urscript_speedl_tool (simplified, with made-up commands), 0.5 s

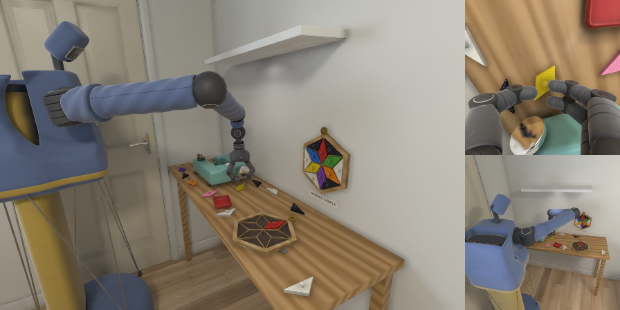R 26 482 1216, 2 100 1, -100 2 -4, 16, tips 0 -20 159, 15 18 160, -15 19 160. Base. Camera 1355, -1 27 96, 100 4 0

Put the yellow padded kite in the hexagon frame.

speedl(in_tool([-0.014, 0.004, 0.022, -0.04, 0.02, 0.05]), a=5)
rq_move(227)
set_thumb([0.000, 0.000, 0.000])
set_index([0.000, 0.000, 0.000])
set_middle([0.000, 0.000, 0.000])
set_base([0.000, 0.000, 0.000])
